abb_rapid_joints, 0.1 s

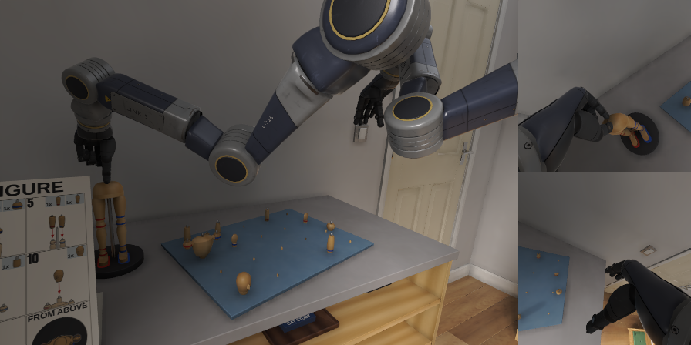R joints -61 67 51 102 -55 -97 -19, 508 -62 368, 0 0 -100, 100 0 0, 96, tips 15 -12 123, 21 106 124, 4 106 125, -13 107 122, -28 104 102. L joints 39 53 36 67 0 -88 -50, 447 635 224, 0 0 -100, -94 -33 0, 0, tips 15 -35 124, 16 -57 126, 7 -43 71, -10 -40 63, -22 -39 58. Torso joints 733. Base. Camera -250 414 394, 95 -20 -22, -19 -98 4
T_ROB_R: MoveAbsJ [-60.7,67.2,50.6,102.3,-55.0,-96.5,-19.5], vmax, fine, tool0;
T_ROB_R: g_MoveTo 96.0;
T_ROB_R: Set_thumb [14.9,-12.0,123.1];
T_ROB_R: Set_index [21.1,105.6,124.2];
T_ROB_R: Set_middle [3.9,106.3,125.3];
T_ROB_R: Set_ring [-12.6,106.7,121.6];
T_ROB_R: Set_little [-28.2,104.4,102.2];
T_ROB_L: MoveAbsJ [38.8,52.8,35.6,67.2,-0.4,-88.0,-49.5], vmax, fine, tool0;
T_ROB_L: g_MoveTo 0.2;
T_ROB_L: Set_thumb [15.1,-35.2,124.3];
T_ROB_L: Set_index [16.1,-57.5,125.5];
T_ROB_L: Set_middle [6.6,-43.3,71.4];
T_ROB_L: Set_ring [-9.5,-40.3,62.6];
T_ROB_L: Set_little [-21.5,-39.0,58.0];
Set_torso [732.9];
Set_base [0.0,0.0,0.0];

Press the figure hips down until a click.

T_ROB_R: MoveAbsJ [-60.6,67.2,50.7,102.6,-54.9,-96.6,-19.8], vmax, fine, tool0;
T_ROB_L: MoveAbsJ [37.4,52.9,35.2,70.1,-0.9,-90.3,-48.1], vmax, fine, tool0;
T_ROB_L: g_MoveTo 3.8;
T_ROB_L: Set_thumb [15.4,-32.9,124.3];
T_ROB_L: Set_index [15.1,-60.8,125.5];
T_ROB_L: Set_middle [6.6,-42.7,74.1];
T_ROB_L: Set_ring [-9.5,-40.3,64.1];
T_ROB_L: Set_little [-21.5,-39.0,60.0];
Set_base [0.1,0.1,0.0];
